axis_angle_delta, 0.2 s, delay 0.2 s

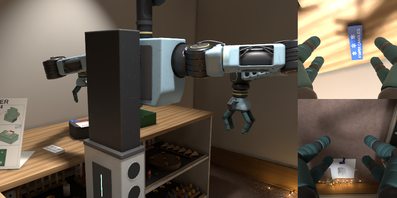R 349 -249 912, 1 0 -100, 0 100 0, 50, tips 18 -33 131, 19 33 131, -19 33 131, -19 -33 131. L 202 649 945, 5 7 -100, -94 35 -2, 80, tips 18 48 131, 19 -48 131, -19 -48 131, -19 48 131. Base. Camera -671 -694 1230, 72 67 -18, 68 -73 0

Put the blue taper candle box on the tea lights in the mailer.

right position: 0.0 0.0 0.0; gripper: 4.9; thumb: 0.0 0.0 0.0; index: 0.0 -0.1 0.0; middle: 0.0 0.0 0.0; ring: 0.0 0.0 0.0
left position: -0.8 6.3 -7.3; rotation: 0.07 -0.13 0.99 8.1; gripper: 8.1; thumb: 0.0 0.0 0.0; index: 0.0 0.0 0.0; middle: 0.0 0.0 0.0; ring: 0.0 0.0 0.0
base: 0.0 0.0 0.0
